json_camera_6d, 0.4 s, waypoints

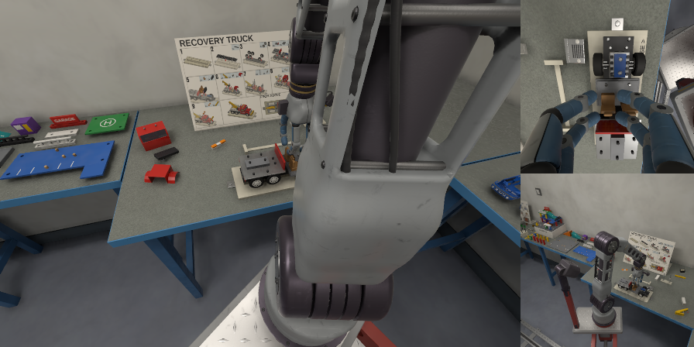R 93 -81 587, -1 68 74, 27 71 -65, 27, tips 18 -22 147, 18 22 146, -18 20 147, -18 -19 148. Base. Camera 1271, 0 -68 -73
{"arm": {"position": [0.093, -0.081, 0.587], "rotation": [0.963, -0.192, 0.188, 0.268, 0.711, -0.649], "gripper": 0.027, "thumb": [0.018, -0.022, 0.147], "index": [0.018, 0.022, 0.146], "middle": [-0.018, 0.020, 0.147], "ring": [-0.018, -0.019, 0.148]}, "base": [0.000, 0.000, 0.000]}

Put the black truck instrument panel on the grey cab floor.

{"arm": {"position": [0.044, -0.117, 0.559], "rotation": [0.865, -0.340, 0.370, 0.496, 0.697, -0.519], "gripper": 0.055, "thumb": [0.018, -0.037, 0.147], "index": [0.018, 0.037, 0.146], "middle": [-0.018, 0.038, 0.147], "ring": [-0.018, -0.037, 0.147]}, "base": [0.000, 0.000, 0.000]}
